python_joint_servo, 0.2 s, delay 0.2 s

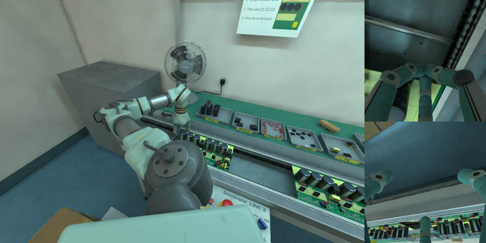R joints 104 25 -117 117 -127 62 168, 472 -25 127, 32 22 -92, -13 97 19, 100, tips 0 -58 147, 50 29 147, -50 29 147. L joints 107 131 -104 108 -140 115 44, 67 661 76, 0 0 -100, -25 97 0, 0, tips 0 8 146, 6 -4 146, -6 -3 145. Torso joints 287. Base. Head 84 38. Camera 12 109 607, 9 77 -63, 99 -10 1
right.servo_j([1.811, 0.435, -2.047, 2.047, -2.220, 1.086, 2.939])
right.gripper.move(0.100)
right.move_thumb(0.000, -0.058, 0.147)
right.move_index(0.050, 0.029, 0.147)
right.move_middle(-0.050, 0.029, 0.147)
left.servo_j([1.876, 2.285, -1.808, 1.884, -2.450, 2.005, 0.772])
left.gripper.move(0.000)
left.move_thumb(0.000, 0.008, 0.146)
left.move_index(0.006, -0.004, 0.146)
left.move_middle(-0.006, -0.003, 0.145)
torso.move(0.287)
base.move(0.000, 0.000, 0.000)
head.move(1.466, 0.663)

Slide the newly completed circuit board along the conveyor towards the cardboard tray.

right.servo_j([1.812, 0.436, -2.046, 2.047, -2.219, 1.085, 2.938])
right.gripper.move(0.101)
right.move_index(0.051, 0.028, 0.147)
left.servo_j([1.897, 2.272, -1.824, 1.905, -2.465, 2.021, 0.799])
left.move_thumb(0.000, 0.005, 0.144)
left.move_index(0.002, -0.002, 0.144)
left.move_middle(-0.004, -0.005, 0.144)
head.move(1.464, 0.663)
